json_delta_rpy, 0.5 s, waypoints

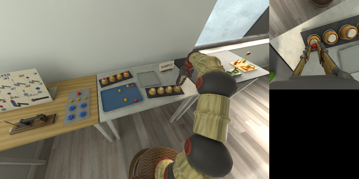R 708 -142 91, 0 0 -100, -4 100 0, 25. Base. Camera 55 200 725, 64 8 -77, 13 -99 0

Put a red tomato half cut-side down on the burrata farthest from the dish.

{"arm": {"position": {"x": -4.0, "y": -0.5, "z": -10.0}, "rotation": {"roll": -0.2, "pitch": -0.4, "yaw": 0.8}, "grip": 0.18}, "base": {"forward": -0.8, "left": -0.1, "turn_left": 0.0}}
